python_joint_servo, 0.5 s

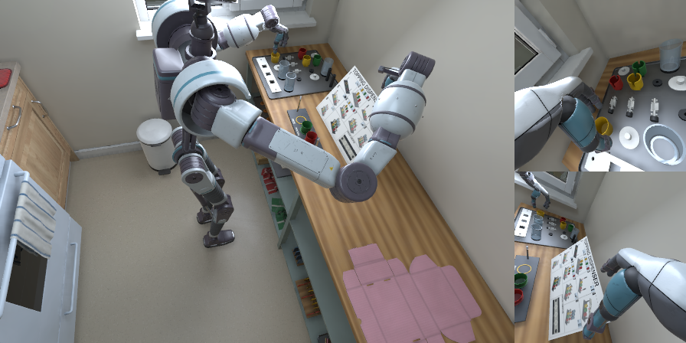R joints 79 48 -53 97 83 -77 -8, 724 -194 1230, 1 -1 -100, 64 77 0, 119, tips 21 -14 152, 30 130 154, 6 130 155. L joints 16 44 7 107 23 -86 39, 608 575 982, 0 -1 -100, -80 -59 0, 67, tips 21 -14 153, 30 -102 155, 6 -102 155. Torso joints 562. Base. Camera -134 -870 2012, 24 51 -83, 94 -34 7
right.servo_j([1.385, 0.833, -0.928, 1.689, 1.457, -1.337, -0.132])
right.gripper.move(0.119)
right.move_thumb(0.021, -0.014, 0.152)
right.move_index(0.030, 0.130, 0.154)
right.move_middle(0.006, 0.130, 0.155)
left.servo_j([0.279, 0.773, 0.130, 1.862, 0.403, -1.505, 0.681])
left.gripper.move(0.067)
left.move_thumb(0.021, -0.014, 0.153)
left.move_index(0.030, -0.102, 0.155)
left.move_middle(0.006, -0.102, 0.155)
torso.move(0.562)
base.move(0.000, 0.000, 0.000)

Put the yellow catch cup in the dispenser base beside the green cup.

left.servo_j([0.260, 0.760, 0.130, 1.750, 0.348, -1.411, 0.707])
left.gripper.move(0.068)
left.move_index(0.030, -0.101, 0.155)
